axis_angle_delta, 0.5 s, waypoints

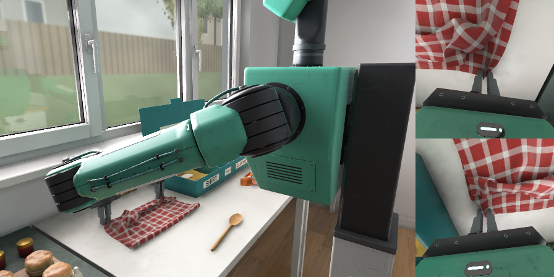R 655 -72 14, 0 0 -100, 0 100 0, 10. L 674 188 13, 0 0 -100, 12 99 0, 12. Base. Camera -148 732 543, 55 -80 -24, -82 -57 0

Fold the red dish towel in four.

right position: 0.0 -0.1 -0.5; rotation: -0.74 0.67 0.08 0.2; gripper: 0.5
left position: -0.1 -0.5 -0.4; rotation: 0.58 -0.07 0.81 0.5; gripper: 0.5
base: 0.0 0.0 0.0
